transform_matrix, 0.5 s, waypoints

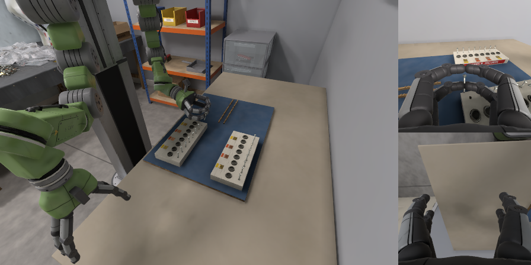R 403 -501 92, 18 0 -98, 0 100 0, 126, tips 18 -74 147, 18 74 147, -18 74 147, -18 -74 147. L 457 -9 93, 95 -21 -24, -21 -98 0, 0, tips 18 7 130, 18 -6 129, -18 -7 130, -18 7 130. Base. Camera 708 -557 516, -35 67 -66, 90 44 -3
right matrix: -0.984 0.002 0.176 0.403 0.002 1.000 -0.004 -0.501 -0.176 -0.003 -0.984 0.092; gripper: 0.126; thumb: 0.018 -0.074 0.147; index: 0.018 0.074 0.147; middle: -0.018 0.074 0.147; ring: -0.018 -0.074 0.147
left matrix: 0.235 -0.213 0.948 0.457 -0.050 -0.977 -0.207 -0.009 0.971 0.001 -0.240 0.093; gripper: 0.000; thumb: 0.018 0.007 0.130; index: 0.018 -0.006 0.129; middle: -0.018 -0.007 0.130; ring: -0.018 0.007 0.130
base: 0.000 0.000 0.000

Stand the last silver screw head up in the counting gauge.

right matrix: -0.984 0.003 0.176 0.403 0.002 1.000 -0.004 -0.501 -0.176 -0.003 -0.984 0.091
left matrix: 0.102 -0.243 0.965 0.446 -0.023 -0.970 -0.242 -0.021 0.994 0.003 -0.105 0.086; thumb: 0.018 0.006 0.129; index: 0.018 -0.005 0.128; middle: -0.018 -0.004 0.128; ring: -0.018 0.004 0.128
